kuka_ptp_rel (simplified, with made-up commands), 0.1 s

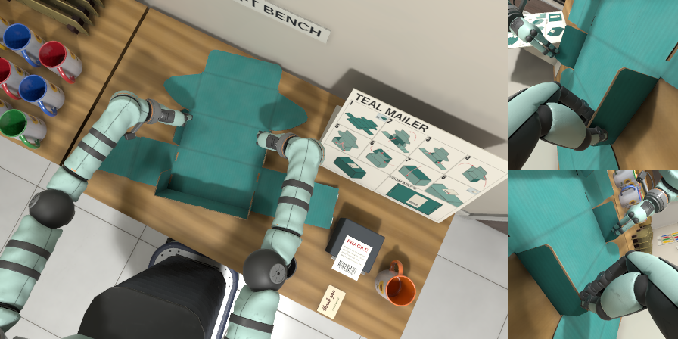R joints 79 18 -40 7 121 -77 -93, 677 -152 71, 35 3 -94, -7 100 0, 0, tips 11 37 103, 18 42 105, 3 40 104. L joints 64 19 -28 37 93 -70 -68, 664 113 46, 34 2 -94, -7 100 0, 0, tips 12 -34 104, 17 -44 105, 4 -44 103. Torso joints 249. Base. Camera 478 -181 1090, 10 4 -99, 31 -95 -1

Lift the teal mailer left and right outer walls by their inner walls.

R: PTP_REL {A1 0.14, A2 0.13, A3 -1.15, A4 0.01, A5 1.16, A6 0.03, A7 0.02}
R: SET_thumb({thumb_x -1.0, thumb_y -1.7, thumb_z 2.1})
R: SET_index({index_x -0.1, index_y 2.2, index_z 0.7})
R: SET_middle({middle_x 0.4, middle_y 1.5, middle_z 0.2})
L: PTP_REL {A1 -0.14, A2 0.11, A3 -0.07, A4 0.40, A5 -0.05, A6 -0.09, A7 0.30}
